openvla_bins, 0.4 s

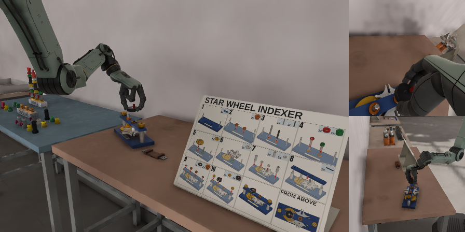R -186 -43 1224, 2 96 27, 94 7 -33, 44, tips 19 24 148, 31 88 150, 7 88 150, -13 52 68. Base. Camera 442, -1 -96 -27

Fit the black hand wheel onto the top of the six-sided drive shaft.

103 129 148 128 123 128 65 128 128 128 128 128 128 128 128 128 128 128 128 128 128 128
